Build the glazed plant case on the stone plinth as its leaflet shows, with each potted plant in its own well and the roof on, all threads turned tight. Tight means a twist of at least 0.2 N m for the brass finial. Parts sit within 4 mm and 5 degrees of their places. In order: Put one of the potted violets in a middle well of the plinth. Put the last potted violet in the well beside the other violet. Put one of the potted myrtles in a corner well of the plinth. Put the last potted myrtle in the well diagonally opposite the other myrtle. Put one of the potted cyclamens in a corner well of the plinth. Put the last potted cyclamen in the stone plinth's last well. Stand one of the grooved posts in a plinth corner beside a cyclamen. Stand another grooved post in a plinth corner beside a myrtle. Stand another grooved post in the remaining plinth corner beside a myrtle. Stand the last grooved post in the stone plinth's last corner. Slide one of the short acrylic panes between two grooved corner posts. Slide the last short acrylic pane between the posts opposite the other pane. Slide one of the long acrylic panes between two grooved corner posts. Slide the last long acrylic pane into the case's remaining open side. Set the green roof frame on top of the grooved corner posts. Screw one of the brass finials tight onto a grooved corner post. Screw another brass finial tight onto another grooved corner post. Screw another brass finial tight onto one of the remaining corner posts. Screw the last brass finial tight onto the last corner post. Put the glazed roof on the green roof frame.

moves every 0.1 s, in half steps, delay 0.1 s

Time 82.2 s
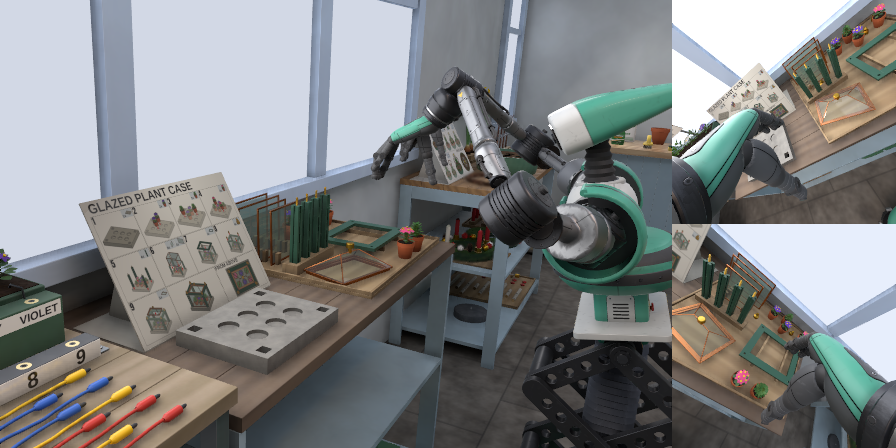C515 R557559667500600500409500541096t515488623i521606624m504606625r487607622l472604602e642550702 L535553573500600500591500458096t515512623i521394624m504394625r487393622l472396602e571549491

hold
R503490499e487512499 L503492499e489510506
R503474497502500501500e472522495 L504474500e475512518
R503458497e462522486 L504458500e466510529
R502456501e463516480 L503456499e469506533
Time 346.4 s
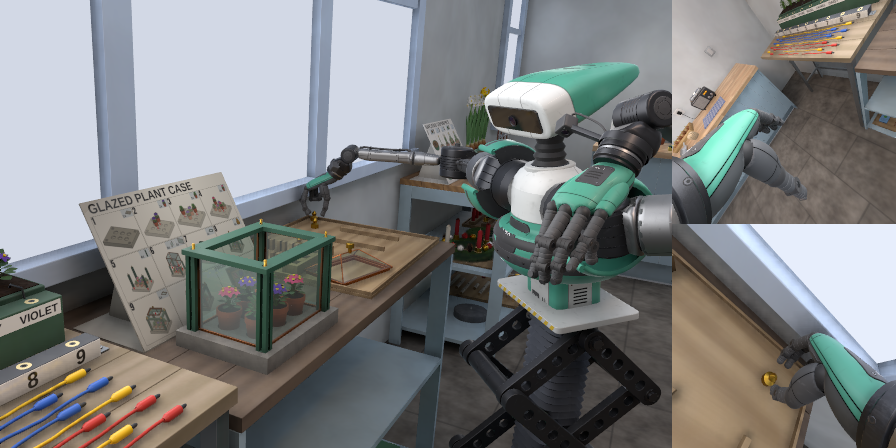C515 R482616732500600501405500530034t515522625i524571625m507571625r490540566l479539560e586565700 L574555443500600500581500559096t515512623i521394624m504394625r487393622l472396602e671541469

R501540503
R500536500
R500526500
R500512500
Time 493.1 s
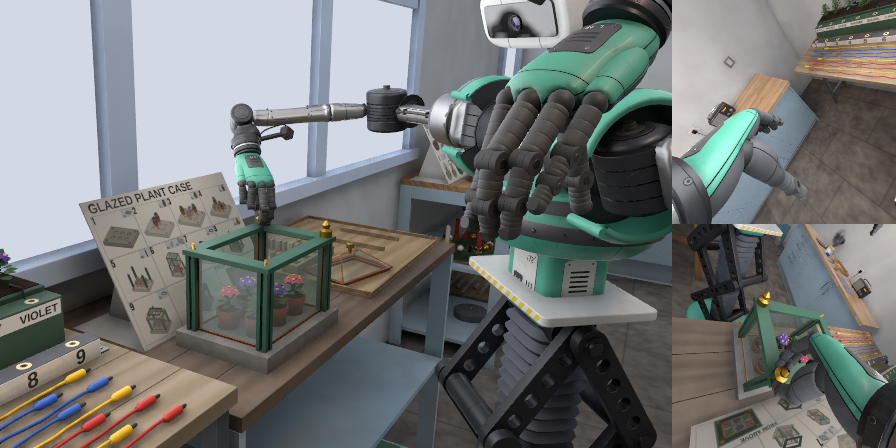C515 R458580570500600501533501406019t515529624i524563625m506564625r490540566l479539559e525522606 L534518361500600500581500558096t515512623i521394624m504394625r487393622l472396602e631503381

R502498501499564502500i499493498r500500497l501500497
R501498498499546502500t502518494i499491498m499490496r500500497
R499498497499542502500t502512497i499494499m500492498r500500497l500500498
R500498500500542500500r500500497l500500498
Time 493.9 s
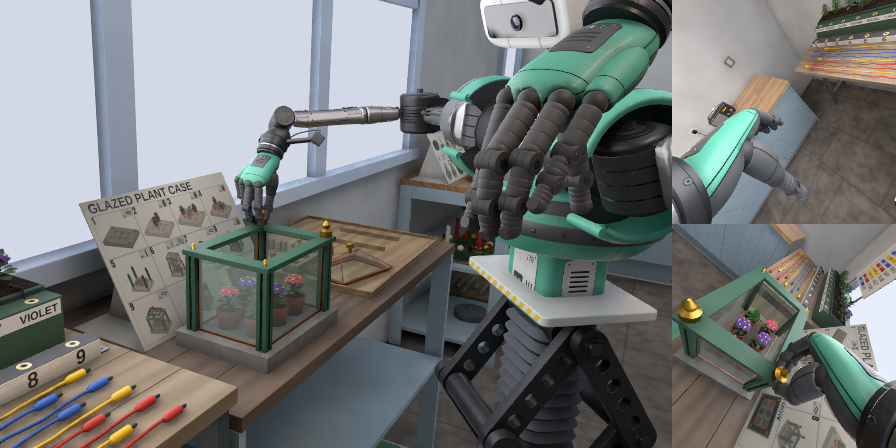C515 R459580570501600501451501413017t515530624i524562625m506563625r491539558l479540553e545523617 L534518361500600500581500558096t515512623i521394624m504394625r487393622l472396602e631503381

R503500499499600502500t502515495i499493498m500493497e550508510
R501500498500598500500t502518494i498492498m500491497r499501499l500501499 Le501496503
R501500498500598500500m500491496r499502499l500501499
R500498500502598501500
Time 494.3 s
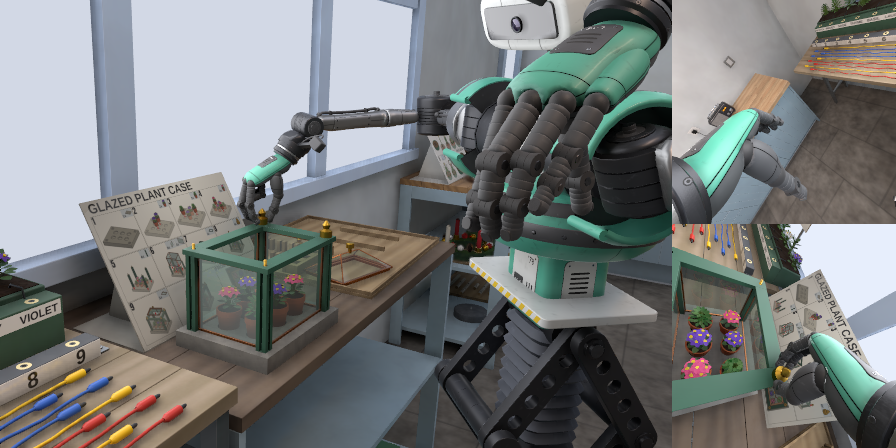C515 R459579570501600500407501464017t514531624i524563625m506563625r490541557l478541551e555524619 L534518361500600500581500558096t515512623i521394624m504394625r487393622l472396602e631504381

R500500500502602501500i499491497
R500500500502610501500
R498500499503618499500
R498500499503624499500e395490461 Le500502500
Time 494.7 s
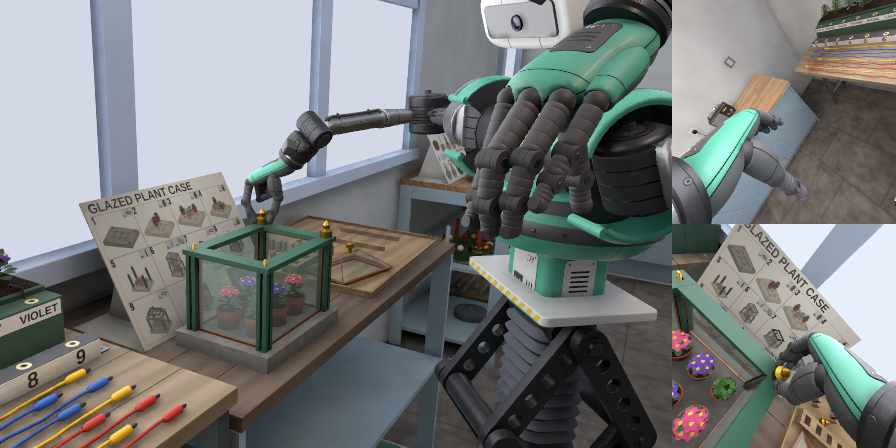C515 R459580570500600499406500534016t514531624i524562625m506563625r490542556l478542551e550524618 L534518361500600500581500558096t515512623i521394624m504394625r487393622l472396602e632503382

R500500500503626499500
R501498503503628499500
R501498498503606497500t505518494r500501500
R501498498503560497500
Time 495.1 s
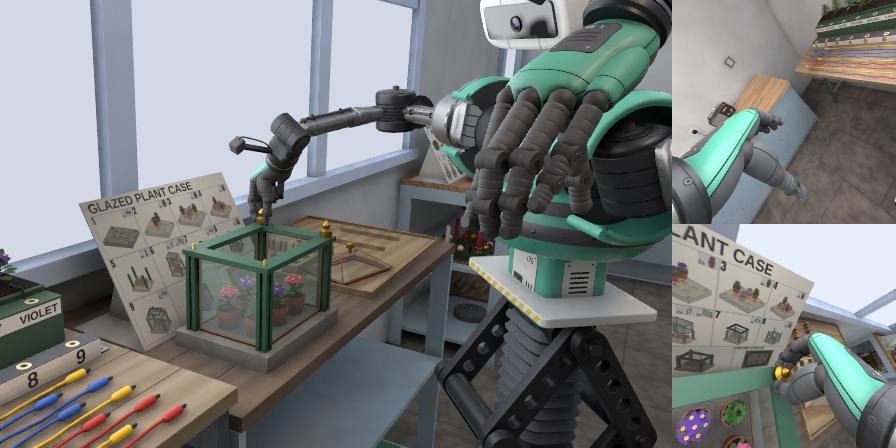C515 R459580570499600499464501593016t513531624i524562625m506563625r490542556l478542551e531522610 L534518361500600500581500558096t515512623i521394624m504394625r487393622l472396602e631503382

hold
Rt505515496i498493498m500492497
Rt505517495i498492498m500491497
Rt505518494i497491497m500491496
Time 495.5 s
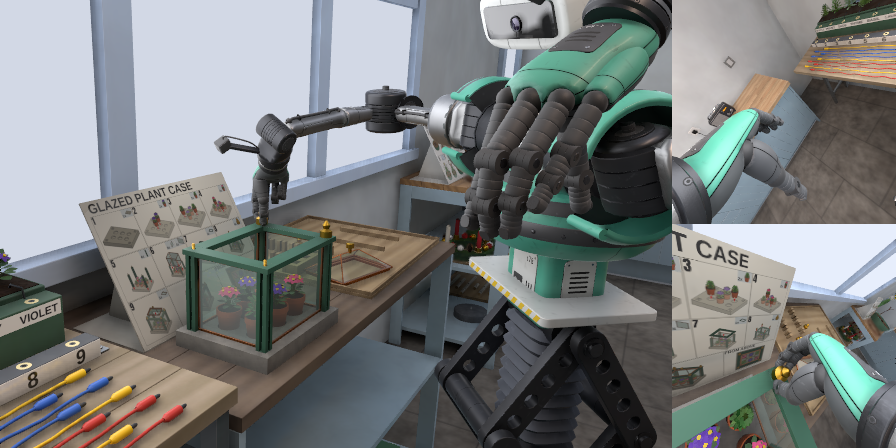C515 R459580570500600500479500598017t514531624i524562625m506563625r490543556l478542551e524522605 L534518361500600500581500558096t515512623i521394624m504394625r487393622l472396602e631503382

Rt504516495m500492497
Rt503515495i498491497
Rt503511497i499493498m500494498
R502498501500498500500t501504499i500498499m500498499
R500498500500494500500t500499500i500501500m500501500
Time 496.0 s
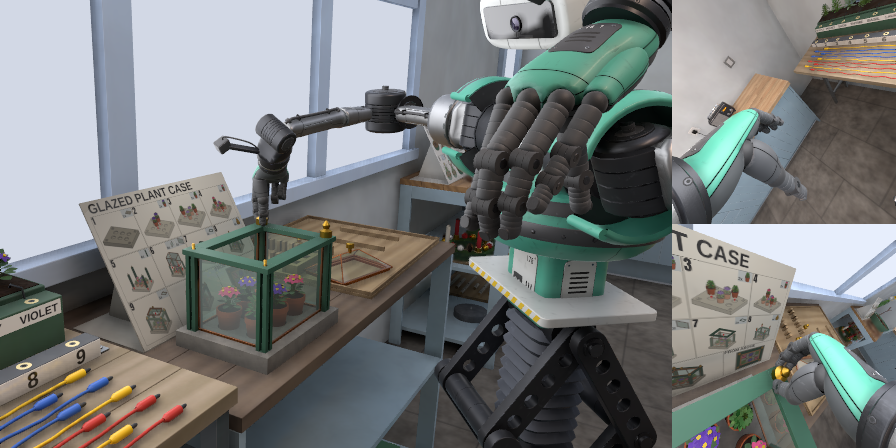C515 R459580570500600500479500598017t515531624i524563625m506563625r490543556l478542551e524522605 L534518361500600500581500558096t515512623i521394624m504394625r487393622l472396602e631503382

R500496500500482500500t500499500i500501500
R500494500500466500500t500499500i499502500m500502500
R499494502500440500500t500498500i499502500m500502500e543494531
R499496502500418500500t500495500i500505500m500506500r500499501l500499501
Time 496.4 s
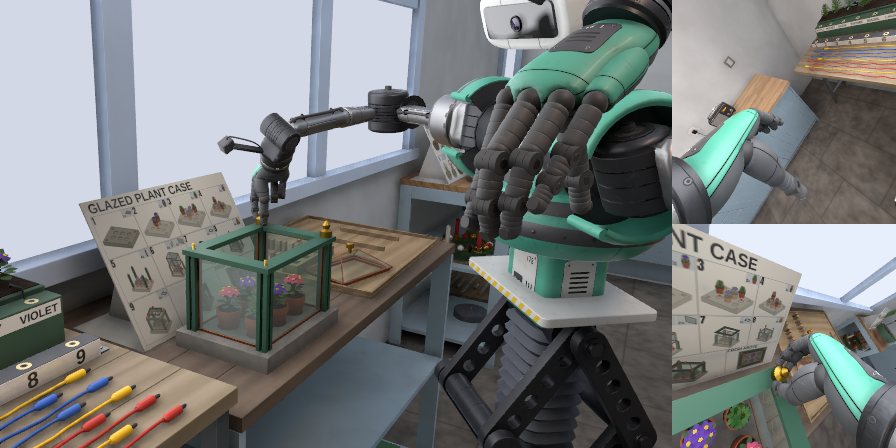C515 R459579570500600501467500595021t515529624i524565625m505565625r490543556l478542551e527522607 L534518361500600500581500558096t515512623i521394624m504394625r487393622l472396602e631503382

R502498501500406500500t500494500r500499504
R504498502500402500500t500496500i500503500m501503500l501498505
R502498501498400499500t500499500r500499507l501499504
R499498502498400499500l501498504
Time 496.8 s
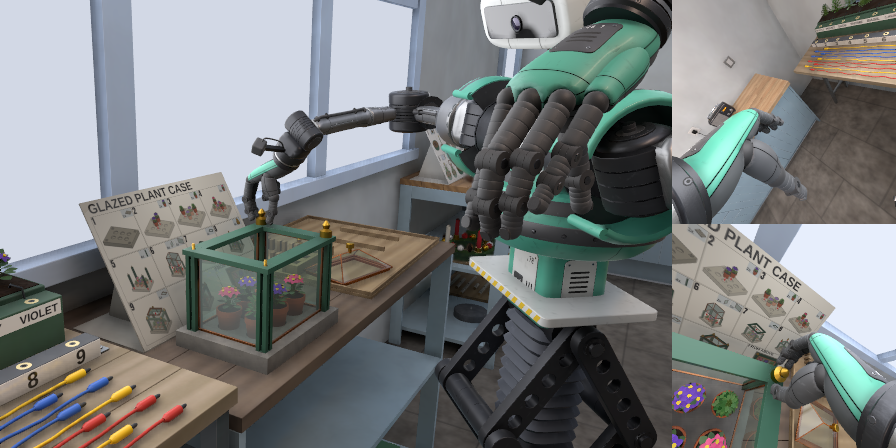C515 R459579570501600501419500559032t515523624i524570625m506570625r490542559l478540553e541523615 L534518361500600500581500558096t515512623i521394624m504394625r487393622l472396602e632503382

R500500500500402500500r500499504l501499503
R500500500499402502500l500500502
R500500500497402501500r500500501
R499500502497402501500r500500501l500500501
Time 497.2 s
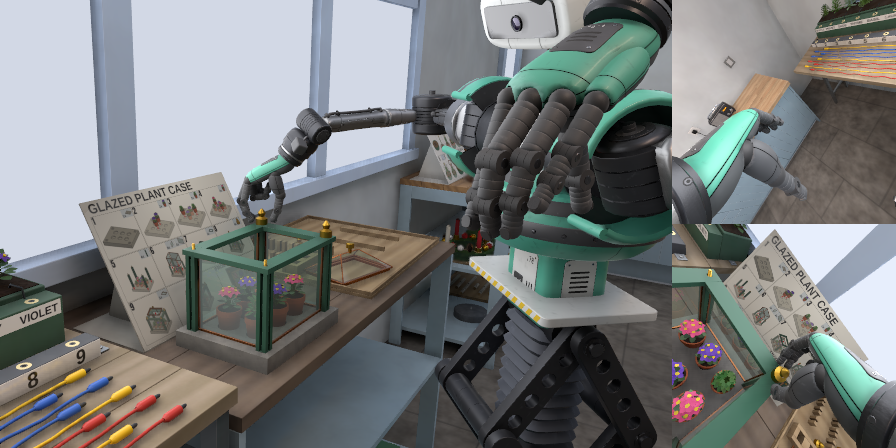C515 R459579570501600502400501495032t515523624i524570625m506570625r490540565l479539558e554524619 L534518361500600500581500558096t515512623i521394624m504394625r487393622l472396602e632503382

R497498501497402501500l500500502
R497498501498402499500
R498500499498402499500
R498502499498408499500
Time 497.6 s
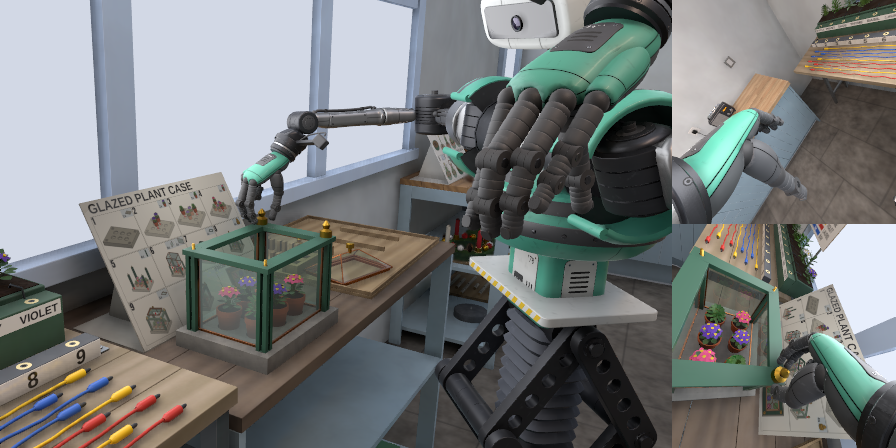C515 R459579570500600502425501434032t515523624i524570625m506570625r490540566l478539560e553524619 L534518361500600500581500558096t515512623i521394624m504394625r487393622l472396602e632503382

R498502499498438499500
R500504500
hold
hold
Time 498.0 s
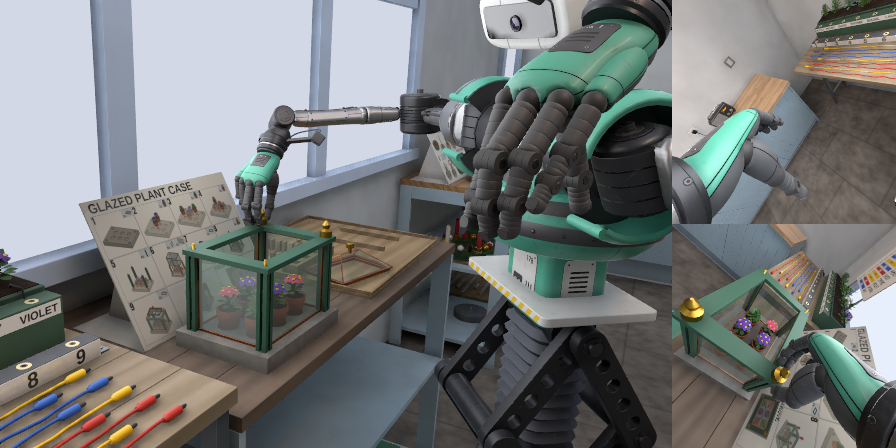C515 R458579570500600501461501408032t515523624i524570625m506570625r490540566l478539560e545524617 L533518361500600500581500558096t515512623i521394624m504394625r487393622l472396602e632503382

hold
hold
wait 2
R498498499
R496496498
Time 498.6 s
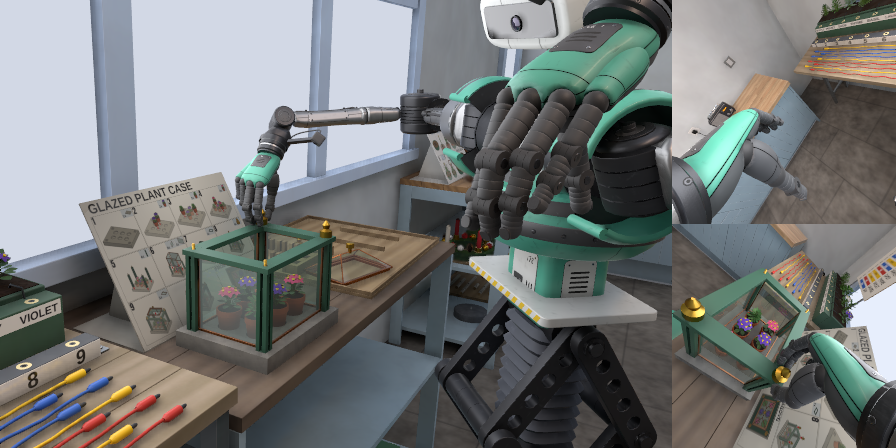C515 R459579570500600501460501408032t515523624i524570625m506570625r490540566l478539560e546524617 L534518361500600500581500558096t515512623i521394624m504394625r487393622l472396602e632503382

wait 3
R500500500
hold
hold
Rt500506500i500495500m500494500
Rt500511500i500489500m500489500
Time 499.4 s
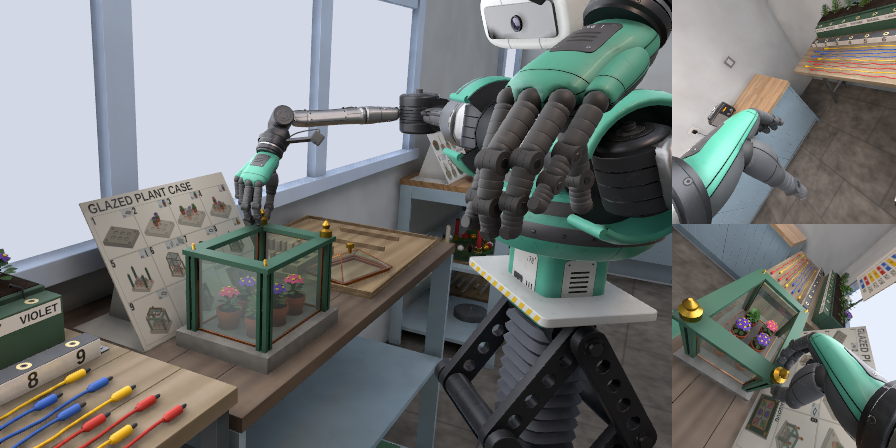C515 R458579570500600501460501408032t515523624i524570625m506570625r490540566l478539560e545524617 L534518361500600500581500558096t515512623i521394624m504394625r487393622l472396602e632503382

R502500501t500512500i500489500m500489500
Rt501506498i499498499m500499498r500500499l501500499
Rt502519493i498495497m499495496r500500497l501500497
Rt503530487i498489495m499488493
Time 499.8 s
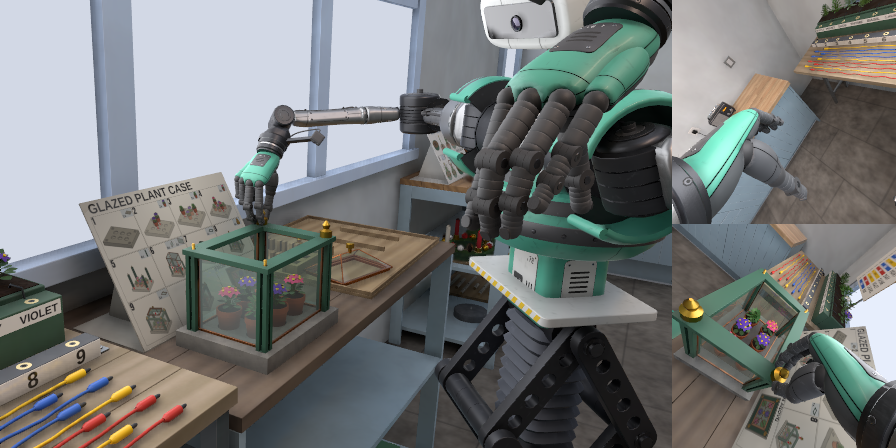C515 R458579570500600501460501408019t515529625i524562626m507563626r490540566l479539560e545524617 L534518361500600500581500558096t515512623i521394624m504394625r487393622l472396602e632503382

Ri498487495m499486494r500500497l501500497
Rt503530487i498484494m499483493r500500497l501500497
Rr500500497
Rm500484493r500500497l500500498
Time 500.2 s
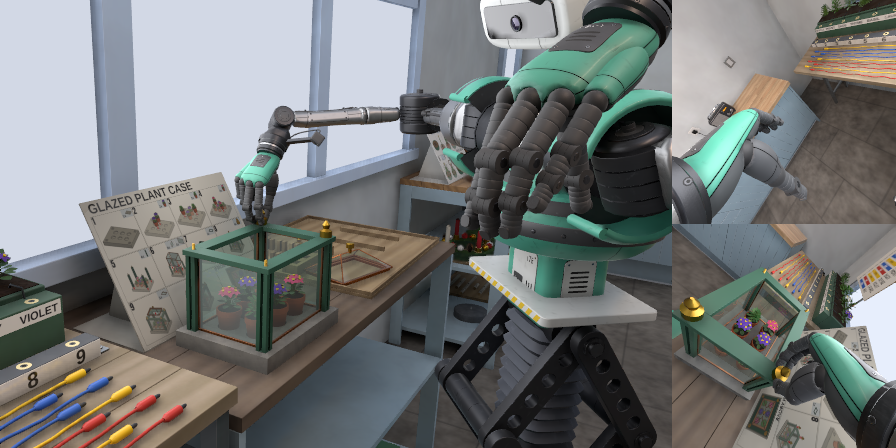C515 R458579570500600501460501408016t515532624i524563625m505563625r490540562l479539556e545524617 L534518361500600500581500558096t515512623i521394624m504394625r487393622l472396602e631503382

Rr500500497l500500498
hold
hold
Rr500501498l500501499
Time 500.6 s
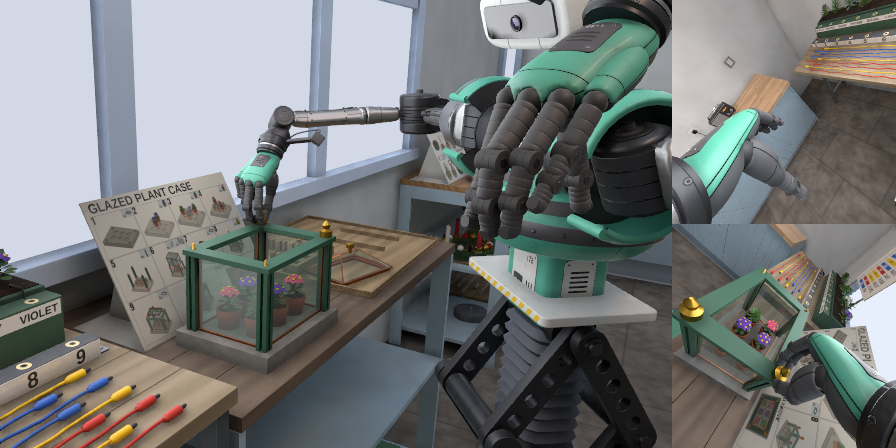C515 R458579570500600501460501408016t515531624i524562625m506563625r491540558l479539552e545524617 L534518361500600500581500558096t515512623i521394624m504394625r487393622l472396602e632503382

R499496497
hold
Rr499501499l500501499
R501496498
hold
R501496498500502500500r500502499l500501500
R501496498500512500500
R500496500500528500500
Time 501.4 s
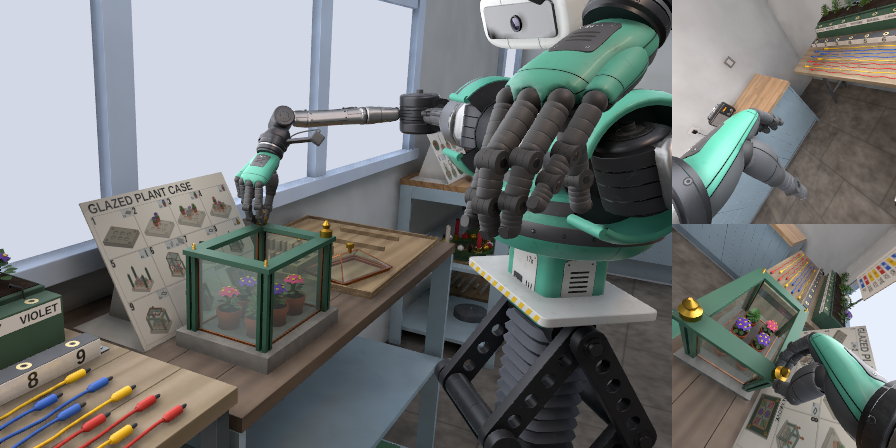C515 R458579570500600501459501409016t515531624i524562625m506563625r490542556l478541551e545524617 L534518361500600500581500558096t515512623i521394624m504394625r487393622l472396602e632503382

R500496500500546500500
R500496500500558500500
R501496498500564500500
R501496498499564502500t505527489i497487496m499486494
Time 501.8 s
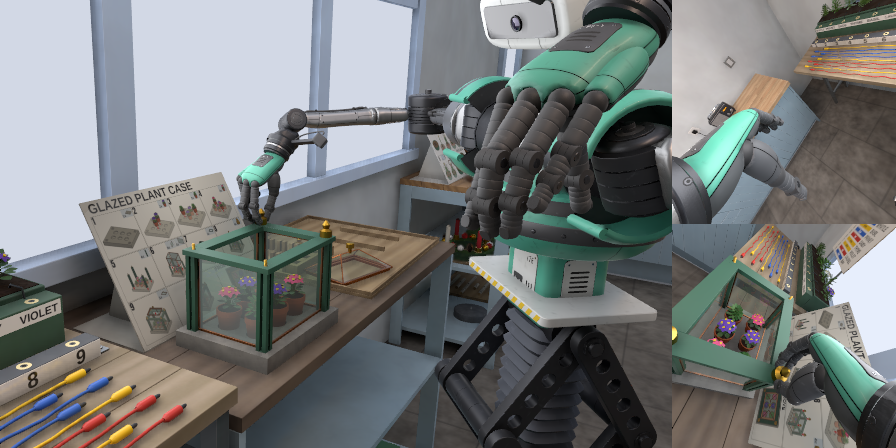C515 R458579570500600501432501427016t513532624i525562625m506563625r490543556l478542551e550524618 L534518361500600500581500558096t515512623i521394624m504394625r487393622l472396602e632503382

R500496500499556502500t505523491i497490496m500488495
R500496500500546500500t505521493i497491497m500489496
R498496499500540500500t505523491i497489496m500488495
R498496499500538500500
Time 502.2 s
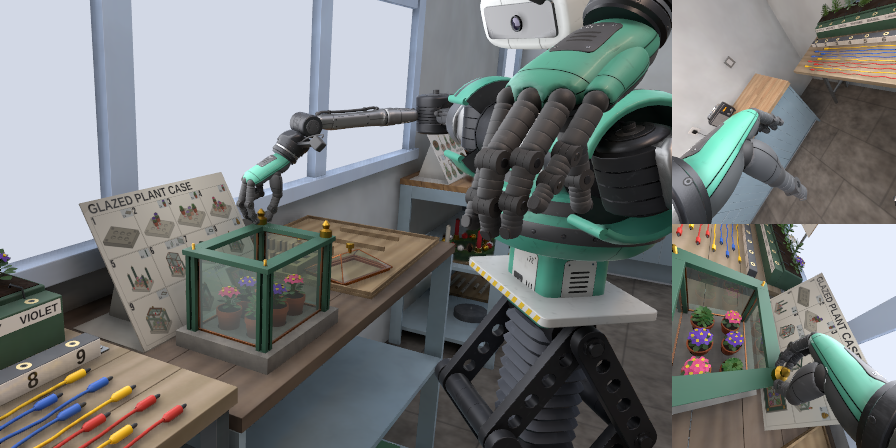C515 R459579570500600500410500456016t514531624i524562625m506563625r490543556l478542551e555524619 L534518361500600500581500558096t515512623i521394624m504394625r487393622l472396602e632503382

R500496500500538500500t504521492i498489496m500489495
R500496500500538500500t505525491i497488496m500488495
R498496499500538500500t505528489i497486495m500486494
R498496499500538500500
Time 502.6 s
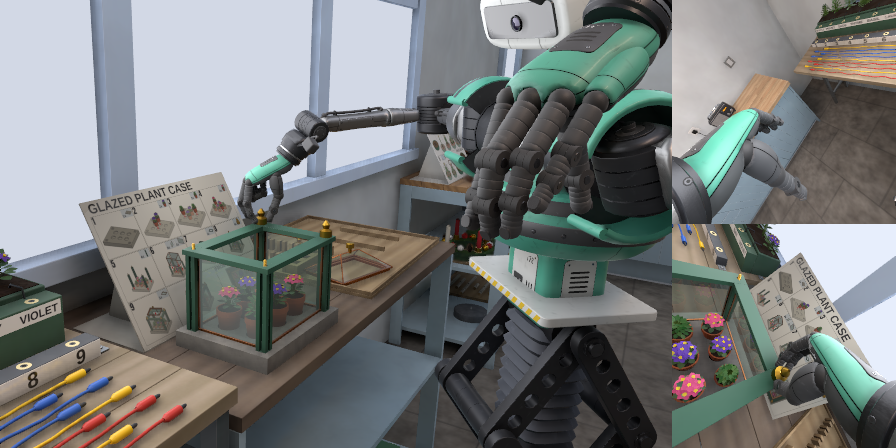C515 R459579570500600500402500480016t514531624i524562625m506563625r490543556l478542551e556523620 L534518361500600500581500558096t515512623i521394624m504394625r487393622l472396602e632503382

R500496500500538500500t506529488
R500496500500538500500t506531486i497485494m499485493
R500496500501538498500
R500496500501538498500m500485493
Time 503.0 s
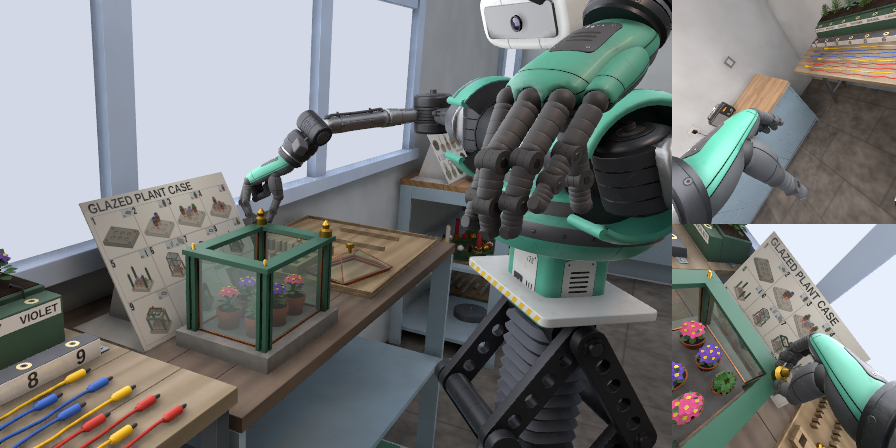C515 R459579570500600500400500506016t513532624i524562625m505563625r490543556l478542551e554523619 L534518361500600500581500558096t515512623i521394624m504394625r487393622l472396602e632503382

R500496500500538500500
R500496500500538500500
R500496500501538498500
R500496500501536498500t509531487
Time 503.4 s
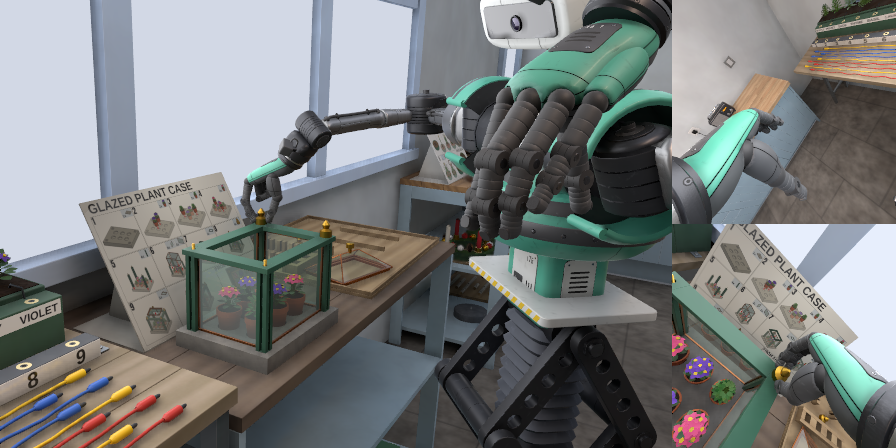C515 R459579570500600500405500532016t512532624i524562625m506563625r490543556l478542551e549524618 L534518361500600500581500558096t515512623i521394624m504394625r487393622l472396602e632503382

R500496500500528500500
R499496502500520500500
R499496502501514498500
R500496500501514498500
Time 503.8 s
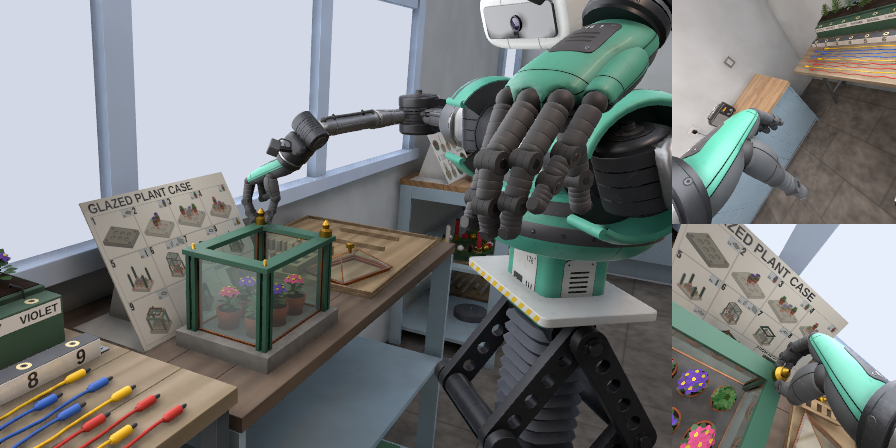C515 R458579570500600500412500548016t512532624i524561625m506563625r490543556l478542551e545524617 L534518361500600500581500558096t515512623i521394624m504394625r487393622l472396602e632503382

R500496500500514500500t511531486
R500496500500512500500
R501496503500512500500
R500500500500498500500
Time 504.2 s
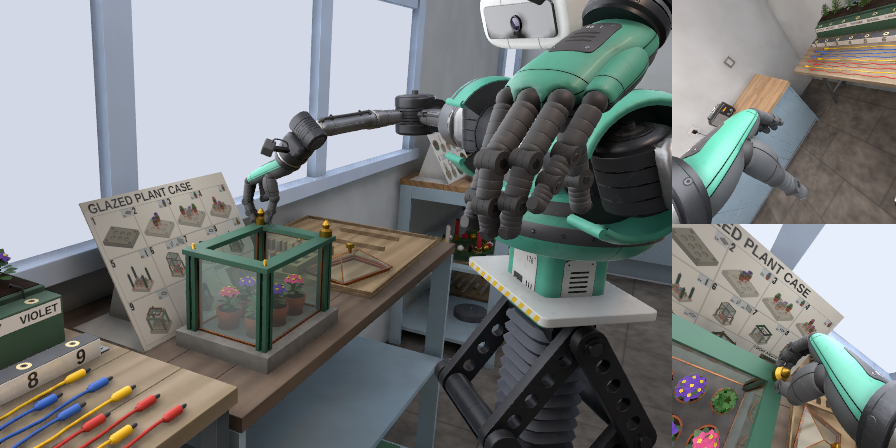C515 R458579570500600500416500555016t512532624i524561625m506563625r490543556l478542551e543524616 L534518361500600500581500558096t515512623i521394624m504394625r487393622l472396602e632503382

hold
hold
R500498500
hold
R500498500500504500500
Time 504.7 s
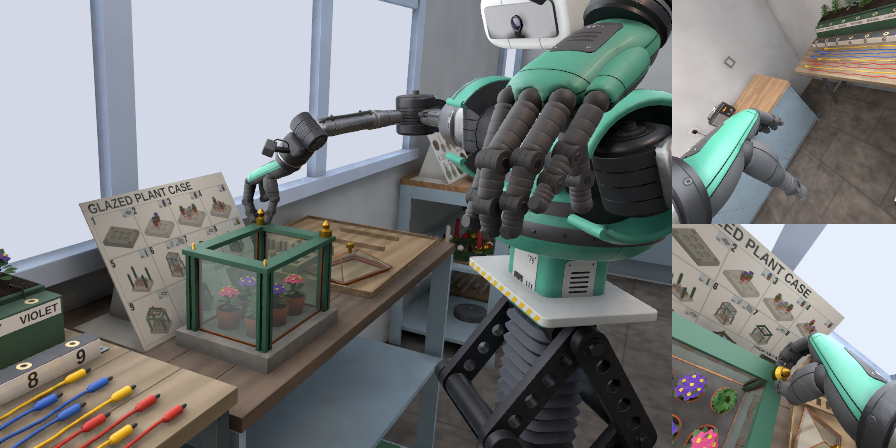C515 R458580570500600500415500553016t513532624i524561625m506563625r490543556l478542551e543524616 L534518361500600500581500558096t515512623i521394624m504394625r487393622l472396602e632503382

R500498500500510500500t511531486
R500498500500516500500
R500498500500520500500
R500498500500522500500
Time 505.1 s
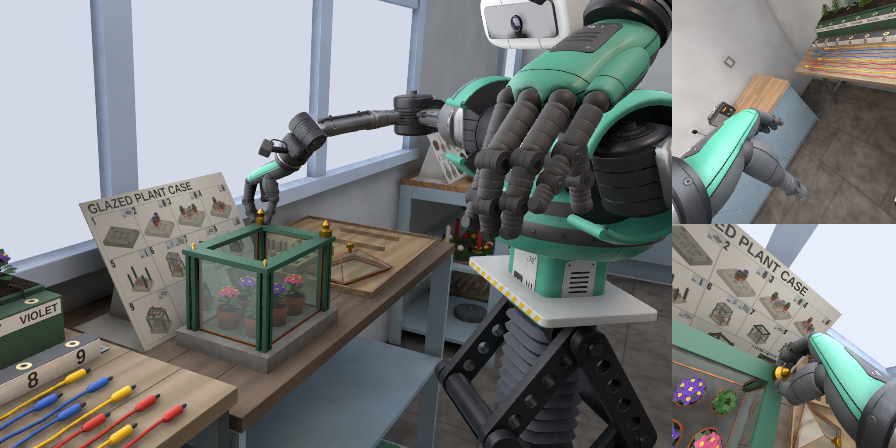C515 R458580570499600500419499559016t513532624i524561625m507563625r490543556l478542551e542524615 L534518361500600500581500558096t515512623i521394624m504394625r487393622l472396602e632503382

R500498500500522500500
R500498500500520500500
R502498501499516497500
R502498501499510497500
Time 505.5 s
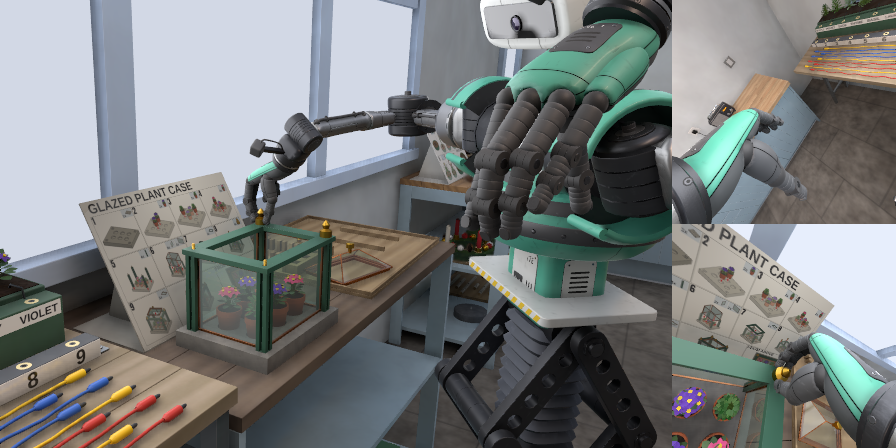C515 R458580570499600500428499569016t513532624i524561624m507563625r490543556l478542551e538525614 L534518361500600500581500558096t515512623i521394624m504394625r487393622l472396602e632503382

R500498500500508500500t512531486m499483492
R502498501500508500500
R502496501500508500500
R502498501500508500500
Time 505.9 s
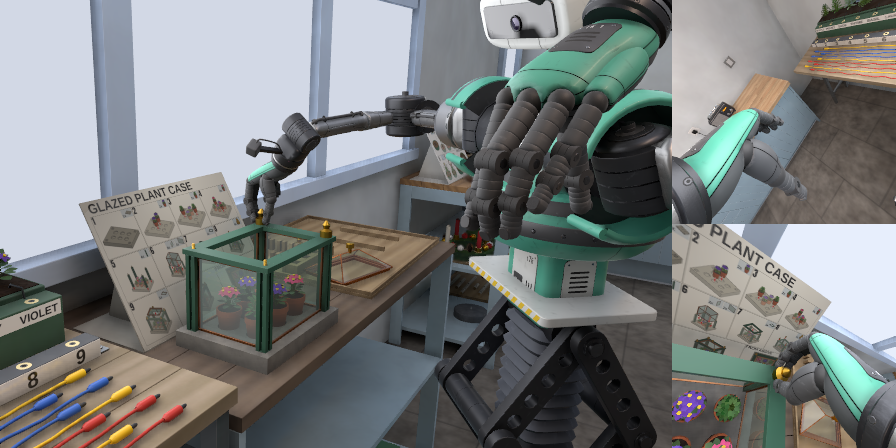C515 R458580570499600500431499573016t515532624i524561624m507564625r490543556l478542551e537525613 L534518361500600500581500558096t515512623i521394624m504394625r487393622l472396602e632503382

R500500500500498500500
hold
hold
hold
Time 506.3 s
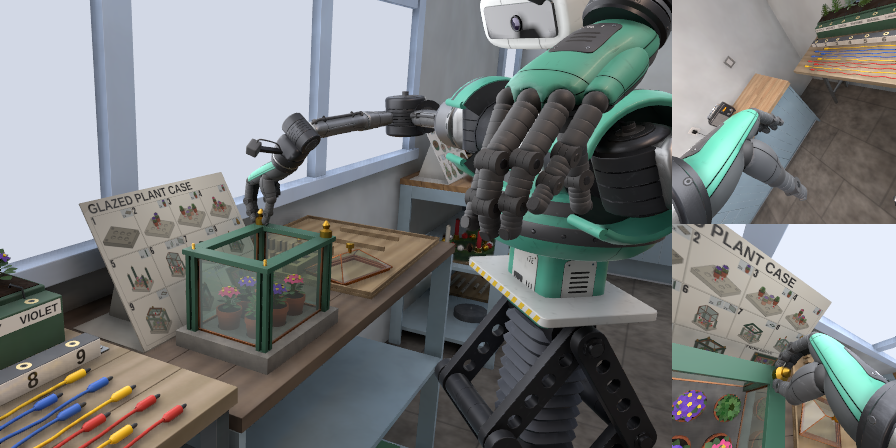C515 R458580570499600500431499572016t515532624i524561624m507564625r490543556l478542551e537525613 L534518361500600500581500558096t515512623i521394624m504394625r487393622l472396602e631503382

hold
R502496501t507523492i497490497m499488495
R502494501t502507498i499497499m500496499
Rt500499500i500501500m500501500
Rt500499500i500501500
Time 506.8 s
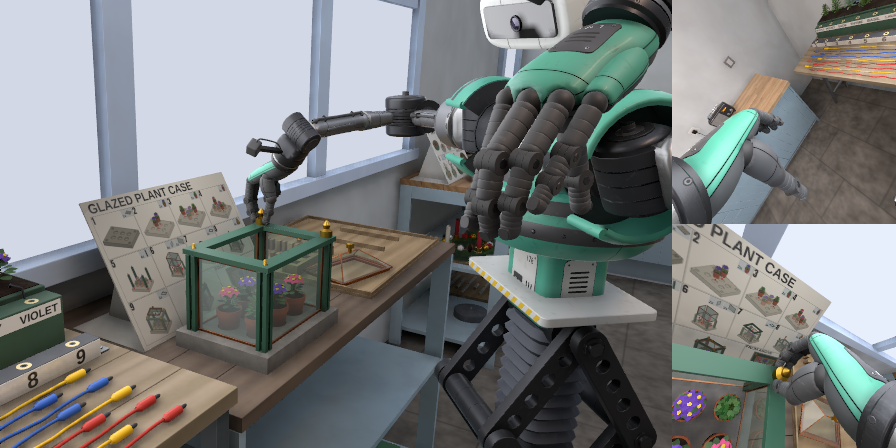C515 R458579570500600500431499572018t515531624i524562625m506564626r490543556l478542551e537525613 L534518361500600500581500558096t515512623i521394624m504394625r487393622l472396602e632503382

R500496500500502500500t501499500i500501500m500502500
Rt500499500i500501500m500502500
Rt500494500i500506500m500506500r500499502l500499501
R502500501t500492500i499509500r500498504l501498503
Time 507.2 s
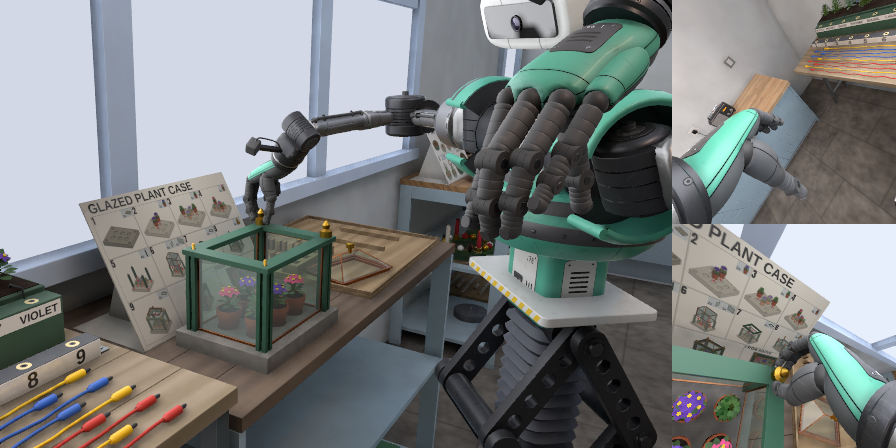C515 R458579570499600500431499573023t515528624i525565625m507567626r490543556l478542551e537525613 L534518361500600500581500558096t515512623i521394624m504394625r487393622l472396602e632503382

Rt500495500i499507500m500503500r500499503l501498505
Ri499502500r500499506l500500504
R500488500i500499500l500500502
R500468500r500500504l500500502
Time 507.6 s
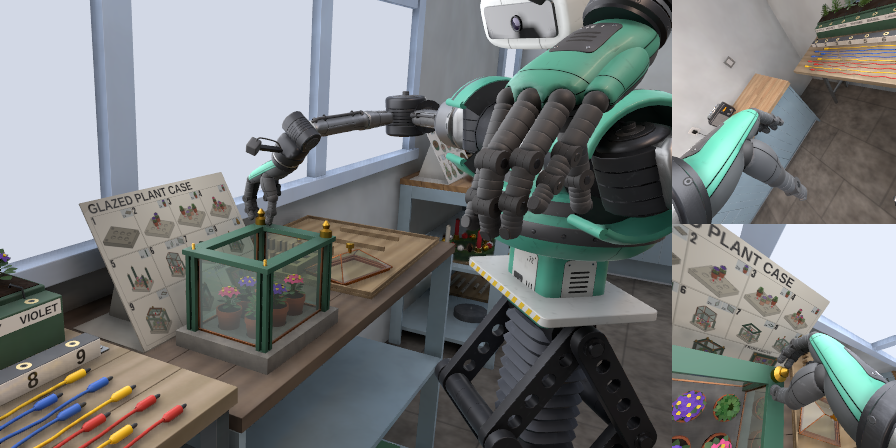C515 R459579570500600500431499573035t515522624i524572625m507571626r490541562l478540556e537525613 L534518361500600500581500558096t515512623i521394624m504394625r487393622l472396602e632503382

R502460505r500500502
R507466514r500500502l500500502
R517488533
R526508552l501500501
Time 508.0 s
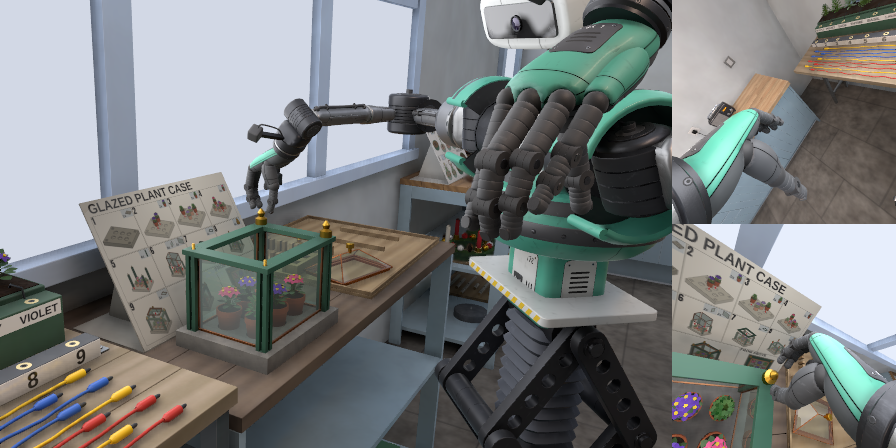C515 R459572572499600500431499573035t515522624i524571625m507571626r490541565l478540558e538524614 L534518361500600500581500558096t515512623i521394624m504394625r487393622l472396602e632503382

R534528575
R539540588l501500501
R542544598500502500500r500499501l500499501
R540544601
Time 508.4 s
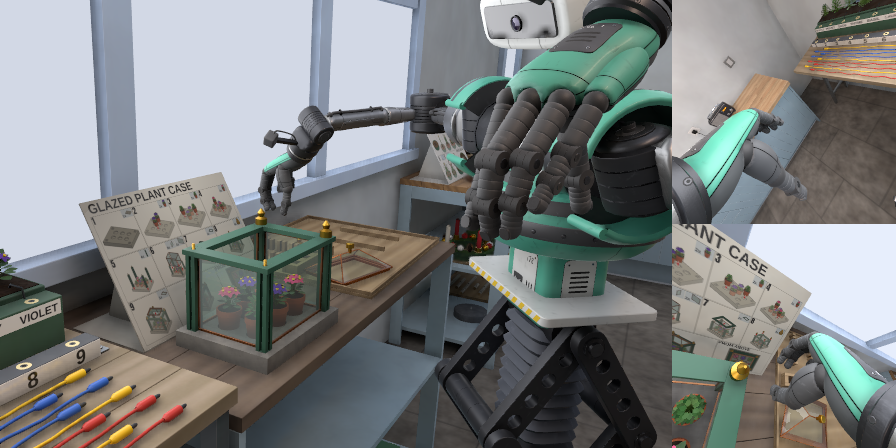C515 R466578587500600500431499573035t515522624i524571625m507571626r490541566l479540559e551523619 L534518361500600500581500558096t515512623i521394624m504394625r487393622l472396602e632503382

R532544604
R523544605e567494506
R516546606e551498502
R510544606500502500500e532500500
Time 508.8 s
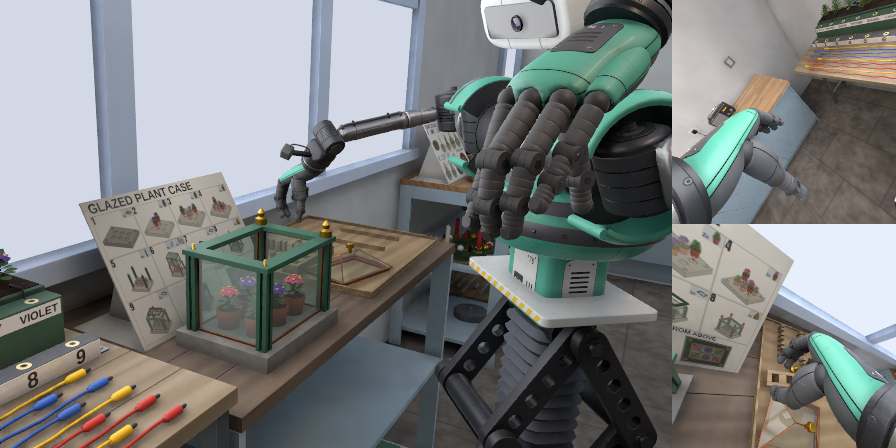C515 R472587608500600500432500573035t515522624i524571625m507571626r490540566l478539560e567521621 L534518361500600500581500558096t515512623i521394624m504394625r487393622l472396602e632503382

R507544609
R502540609
R502546609
R500544608
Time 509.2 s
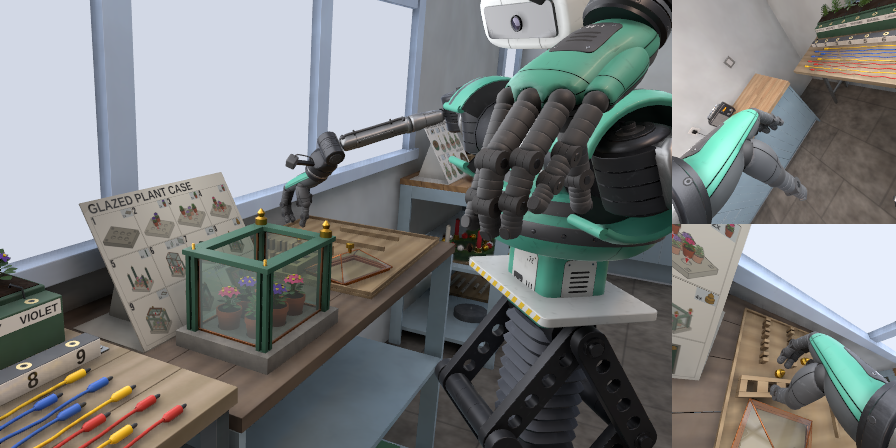C515 R473596630500600500432500574035t515522624i524571625m507571626r490540566l478539560e572521621 L534518361500600500581500558096t515512623i521394624m504394625r487393622l472396602e632503382

R500544608500502500500
R501544607
R501544607
R501544607
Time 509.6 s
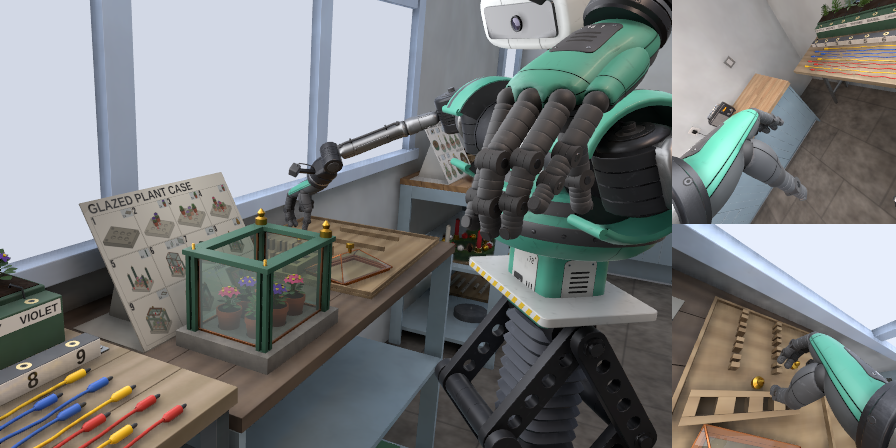C515 R474605651501600499433501574035t515522624i524571625m507571626r490540566l478539560e568521621 L534518361500600500581500558096t515512623i521394624m504394625r487393622l472396602e632503382

R500542604
R499540597
R498532577
R498522556
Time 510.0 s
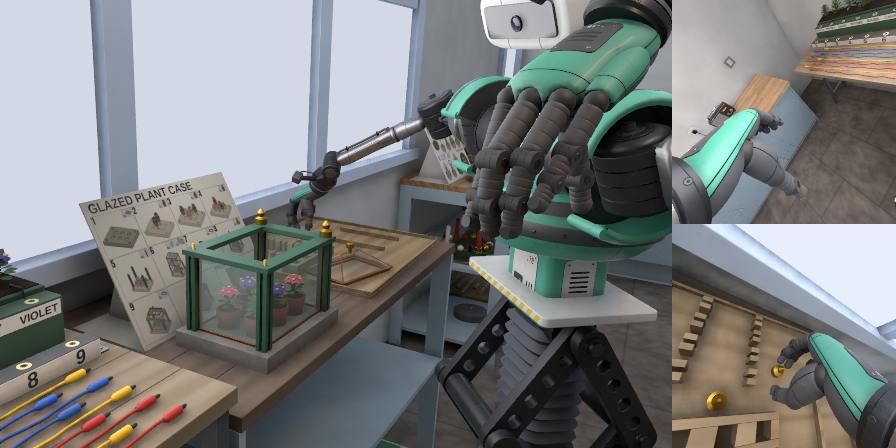C515 R474614672500600499433501574035t515522624i524571625m507571626r490540566l478539560e559524620 L534518361500600500581500558096t515512623i521394624m504394625r487393622l472396602e632503382

R498512532
hold
hold
R500500500
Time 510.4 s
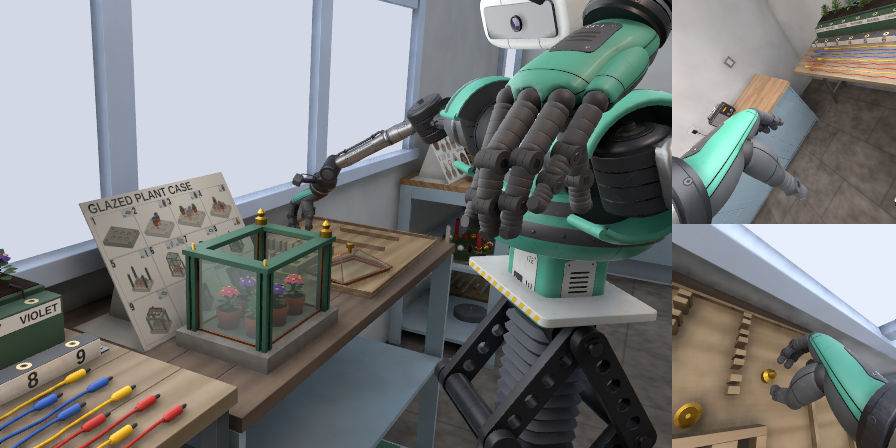C515 R474616677500600500433500574035t515522624i524571625m507571626r490540566l478539560e553527619 L534518361500600500581500558096t515512623i521394624m504394625r487393622l472396602e632503382

hold
hold
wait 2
R496510500
R493524501
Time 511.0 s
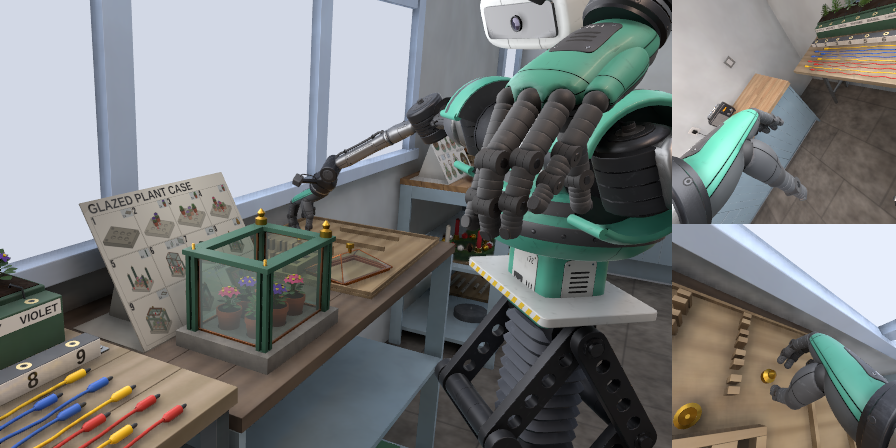C515 R474616677500600500433500574035t515522624i524571625m507571626r490540566l478539560e553527619 L534518361500600500581500558096t515512623i521394624m504394625r487393622l472396602e632503382

R492536503
R495540502
R497536501
R500526500
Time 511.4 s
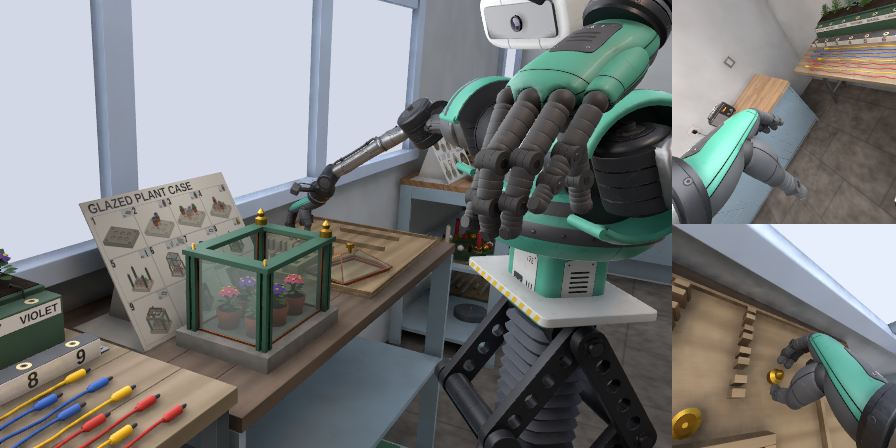C515 R473623678500600500433500574035t515522624i524571625m507571626r490540566l478539560e548530617 L534518361500600500581500558096t515512623i521394624m504394625r487393622l472396602e632503382

R501514503
hold
R500500500
hold
